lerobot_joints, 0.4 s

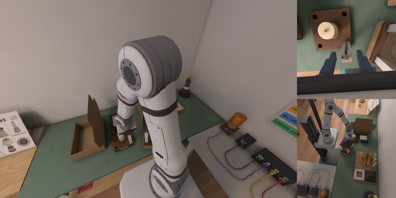R joints -21 12 145 -13 16 34, 374 109 170, 15 0 -99, -1 -100 0, 46. Torso joints 481. Base. Camera 1 118 799, 68 -29 -67, -39 -92 0
{"j1.pos": -21.4, "j2.pos": 11.6, "j3.pos": 144.9, "j4.pos": -13.0, "j5.pos": 15.6, "j6.pos": 34.1, "grip.pos": 41, "t1.pos": 480.8, "forward.pos": 0.0, "left.pos": 0.0, "turn_left.pos": 0.0}

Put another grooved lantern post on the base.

{"j1.pos": -18.2, "j2.pos": 3.6, "j3.pos": 141.1, "j4.pos": -6.6, "j5.pos": 27.0, "j6.pos": 24.2, "grip.pos": 41, "t1.pos": 480.8, "forward.pos": -0.1, "left.pos": 0.0, "turn_left.pos": 0.0}
